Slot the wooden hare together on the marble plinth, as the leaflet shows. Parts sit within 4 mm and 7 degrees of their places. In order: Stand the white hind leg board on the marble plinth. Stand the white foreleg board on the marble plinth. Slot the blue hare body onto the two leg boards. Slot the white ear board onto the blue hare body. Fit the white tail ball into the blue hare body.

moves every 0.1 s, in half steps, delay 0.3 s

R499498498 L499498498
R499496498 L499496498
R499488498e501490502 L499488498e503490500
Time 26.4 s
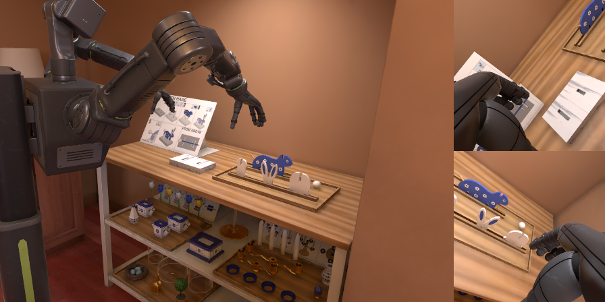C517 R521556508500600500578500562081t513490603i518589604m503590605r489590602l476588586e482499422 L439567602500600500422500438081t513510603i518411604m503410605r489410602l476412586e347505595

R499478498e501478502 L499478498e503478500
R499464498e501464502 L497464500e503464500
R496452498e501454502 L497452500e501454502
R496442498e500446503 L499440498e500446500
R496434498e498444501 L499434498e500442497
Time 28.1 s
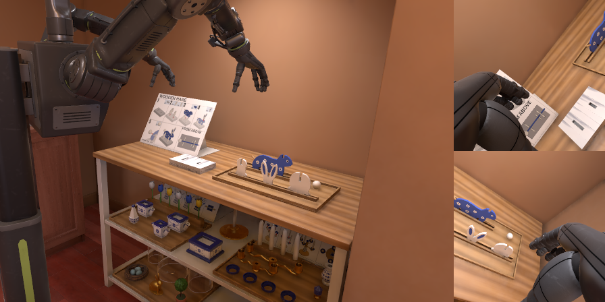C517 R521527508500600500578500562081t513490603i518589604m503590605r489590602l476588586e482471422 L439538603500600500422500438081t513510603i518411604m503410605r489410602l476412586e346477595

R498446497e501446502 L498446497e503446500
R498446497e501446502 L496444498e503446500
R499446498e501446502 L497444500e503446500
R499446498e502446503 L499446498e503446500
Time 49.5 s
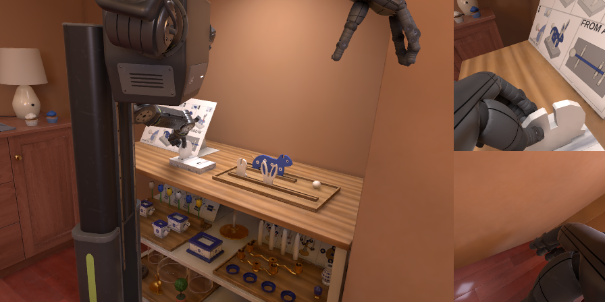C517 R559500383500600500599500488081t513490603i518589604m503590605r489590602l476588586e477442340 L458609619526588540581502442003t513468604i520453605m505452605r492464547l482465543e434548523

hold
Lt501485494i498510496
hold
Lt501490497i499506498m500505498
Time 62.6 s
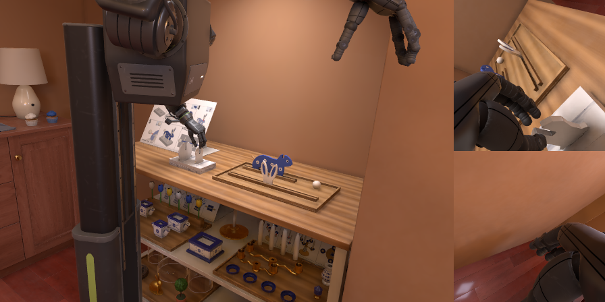C517 R559500383500600500599500488081t513490603i518589604m503590605r489590602l476588586e477442340 L477603611518597514418507557019t512477604i520445605m505445605r491465549l481466545e441530556

L598484553501452502500r500500502l501500501e535530507
L602490552501450502500l501500501e542530509
L604492545502450501500r500500502l500500501
L607496538502450501500l500500501
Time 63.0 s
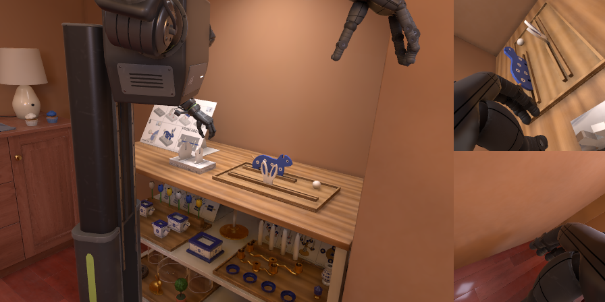C517 R559500383500600500599500488081t513490603i518589604m503590605r489590602l476588586e477442340 L487595617514598517408506538022t512478604i520443605m505444605r491466553l482467547e438526556

L610498529502450501500l500500501
L614502519501450502500r500500501l500500501
L616502504501450502500
L614504492502450501500
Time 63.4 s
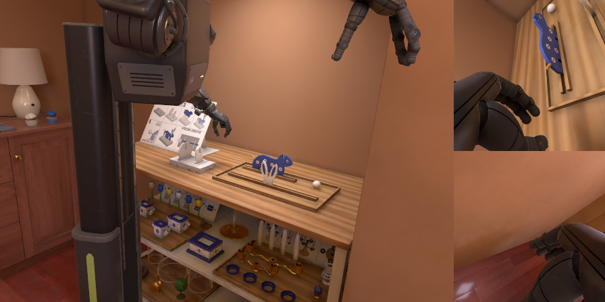C517 R560500383500600500599500488081t513490603i518589604m503590605r489590602l476588586e477442340 L504594624506598520401504511022t512478604i520443605m505444605r492466555l482467548e445530558

L612506476502452501500l501500501
L608506463502452501500
L605508451502452501500
L600508442502452501500
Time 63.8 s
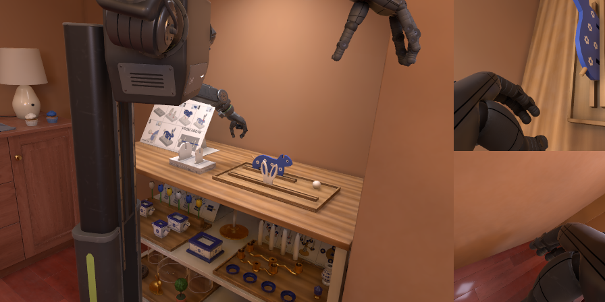C517 R560500383500600500599500488081t513490603i518589604m503590605r489590602l476588586e477442340 L523595625498598521402502482022t512478604i520443605m505444605r492466556l482467549e451529563

L592508436502450501500
L586508430502450501500
L580510425502450501500
L575512420502450501500
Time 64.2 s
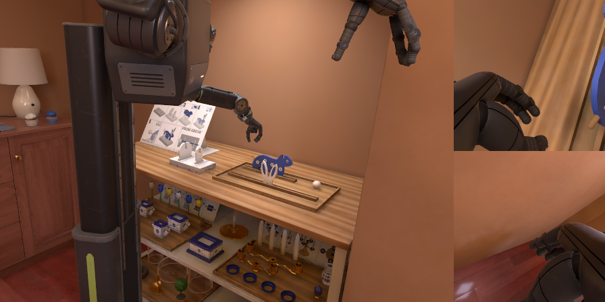C517 R560500383500600500599500488081t513490603i518589604m503590605r489590602l476588586e477442340 L540598617491598520410500457022t512478604i520443605m505444605r492466556l482467550e459533564

L567514422502454501500
L557516430502458501500
L542518444501468502500
L528518459501476502500
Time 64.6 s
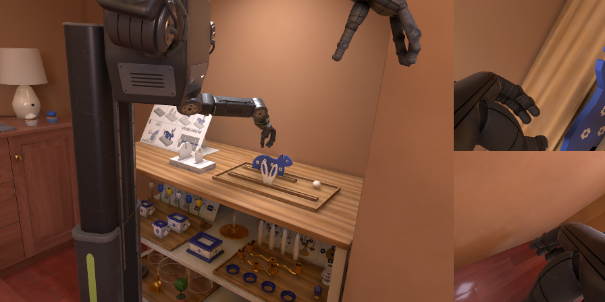C517 R560500383500600500599500488081t513490603i518589604m503590605r489590602l476588586e477442340 L553600604484597517426499433022t512478604i520443605m505444605r492466556l482467550e471546556

L514514477
L505508488
L501502496500498500500
hold
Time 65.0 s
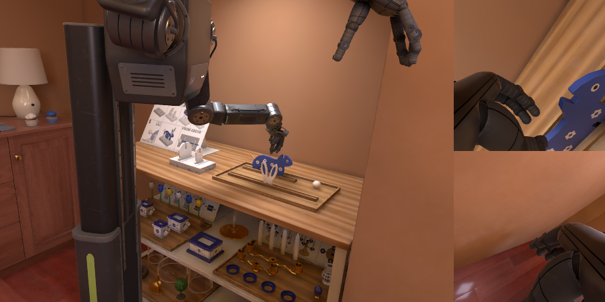C517 R560500383500600500599500488081t513490603i518589604m503590605r489590602l476588586e477442340 L560603595480597514439499420022t512478604i520443605m505444605r492466556l482467550e481552549

hold
hold
L494514502
L489528505
L485546506501498498500
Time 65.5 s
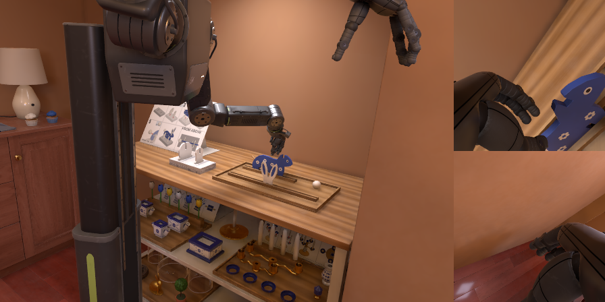C517 R560500383500600500599500488081t513490603i518589604m503590605r489590602l476588586e477442340 L560604595480597514441499419022t512478604i520443605m505444605r492466556l482467550e483553548

L485552506t500498500i500503500m500502500
L487550506t500496500i500505500m500505500
L489540505t500496500i500506500
L493524504t500496500i500506500m500505500
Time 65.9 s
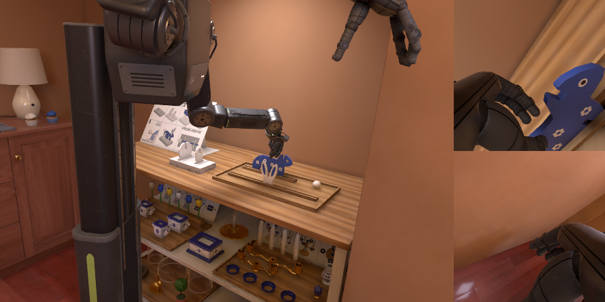C517 R560500383500600500599500488081t513490603i518589604m503590605r489590602l476588586e477442340 L559609595480597514441499419022t512478604i520444605m505444605r492466556l482467550e483554547

Lt500496500i500506500m500505500
Li500506500m500505500
L498500499t500496500i500506500m500505500
Lt500501500i500501499m500505500
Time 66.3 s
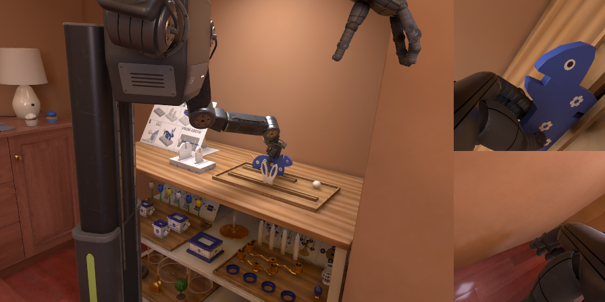C517 R560500383500600500599500488081t513490603i518589604m503590605r489590602l476588586e477442340 L558615596480597514442500419011t512473604i520451606m505450605r492466556l482467550e483555545

Lt500499500i500502499m500501500
Lt501492497i499506498m500502498r500500499
Lt502484495i498508498m500504497r500500497l500500498
L498486499t502480493i497510496m499507496
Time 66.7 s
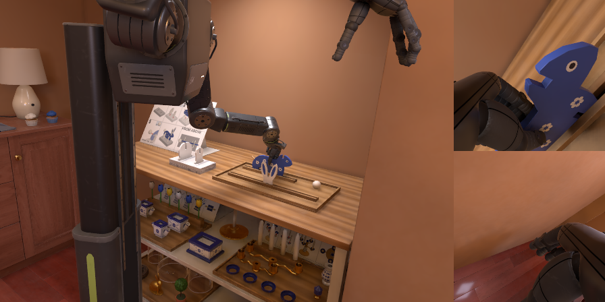C517 R560500383500600500599500488081t513490603i518589604m503590605r489590602l476588586e477442340 L558616596481597514442500419006t512473605i520454606m505455606r492466556l482467550e483555545

L498464499t502482493
L498434501i497511495m499508496r500500498l500500498
L494406502r500500498
L477392515498502501500i498511496r500500498l501500498e467474537
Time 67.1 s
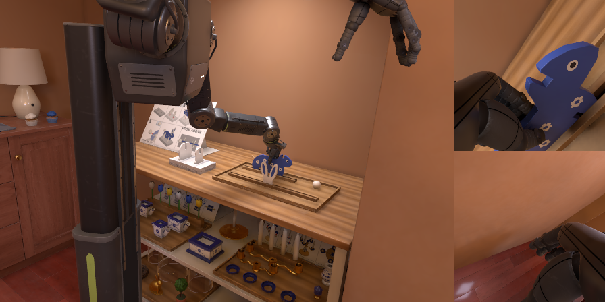C517 R560500383500600500599500488081t513490603i518589604m503590605r489590602l476588586e477442340 L558615596481597514442500419003t512470604i520455606m505455605r492466553l482467548e483555545

L448396536e448466542
L422410554r500500498l500499498
L400426564499500502500
L386440568499500502500
